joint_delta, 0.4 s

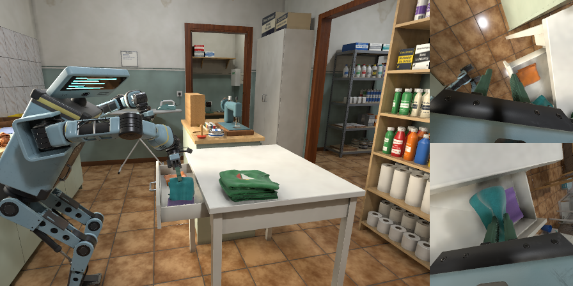R joints 131 14 -123 77 80 -92 67, 610 -223 811, 13 -61 -78, -14 -79 59, 12. L joints 141 56 -91 122 -82 93 -61, 459 242 981, 18 0 -98, 79 -60 15, 40. Torso joints 339. Base. Camera 501 -1366 1291, 24 94 -25, 97 -24 1

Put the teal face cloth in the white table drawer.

R488467511475507487477497
